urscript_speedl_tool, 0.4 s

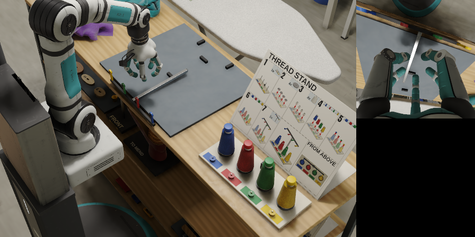R -125 1295 1408, 5 100 3, -1 -3 100, 50, tips 0 -33 146, 31 -10 146, 20 27 146, -19 27 146, -31 -10 146. Base. Camera 2259, 0 74 67, 100 0 0

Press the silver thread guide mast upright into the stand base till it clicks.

speedl(in_tool([0.001, 0.000, 0.016, 0.00, 0.00, 0.00]), a=5)
rq_move(173)
set_thumb([0.000, 0.000, 0.000])
set_index([0.000, 0.000, 0.000])
set_middle([0.000, 0.000, 0.000])
set_ring([0.000, 0.000, 0.000])
set_little([0.000, 0.000, 0.000])
set_base([0.000, 0.000, 0.000])
